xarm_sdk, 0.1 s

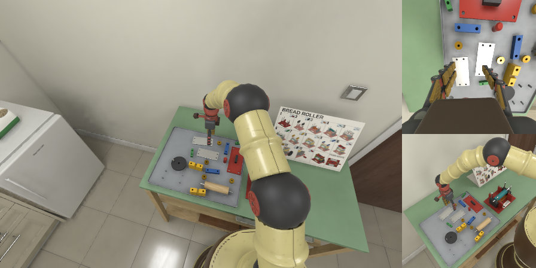R 705 93 104, -2 -1 -100, -97 23 1, 72. Base. Camera 57 188 974, 61 -4 -79, -6 -100 0
arm.set_servo_cartesian([705.0, 92.9, 103.6, 179.2, -0.7, -103.1])
arm.set_gripper_position(461)
base.move(0.0, 0.0, 0.0)

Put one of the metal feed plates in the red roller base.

arm.set_servo_cartesian([738.5, 126.1, 72.5, 180.0, -0.1, -102.7])
base.move(0.2, -0.2, 0.0)
